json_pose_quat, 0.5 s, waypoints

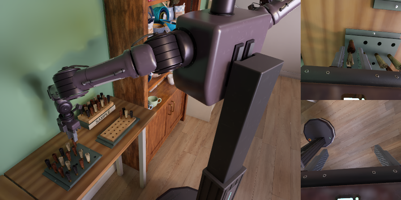R 192 -589 491, 0 0 -100, 0 -100 0, 110. L 486 452 84, 0 0 -100, -92 -39 0, 29. Base. Camera -357 597 839, 65 -51 -56, -61 -79 1
{"right": {"position": [0.192, -0.589, 0.491], "rotation": [0.001, -1.000, 0.000, 0.001], "gripper": 0.110}, "left": {"position": [0.486, 0.452, 0.084], "rotation": [0.002, -0.832, 0.554, 0.000], "gripper": 0.029}, "base": [0.000, 0.000, 0.000]}

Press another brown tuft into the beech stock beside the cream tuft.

{"left": {"position": [0.486, 0.451, 0.072]}}
